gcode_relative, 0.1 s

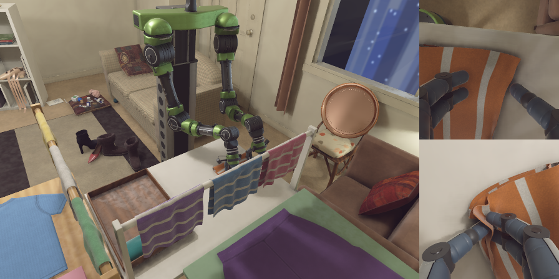R 584 -81 23, -8 3 -100, -95 29 8, 0, tips 0 -8 146, 12 5 147, -12 5 147. L 593 88 34, -9 0 -100, 100 0 -9, 49, tips 0 34 145, 12 -32 147, -12 -32 147. Base. Camera 1311 -816 1004, -63 50 -59, 60 80 5

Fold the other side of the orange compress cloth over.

T2 G91 G1 X0.1 Y-0.1 Z-3.2 A0.0 B0.0 C0.0 S49.7
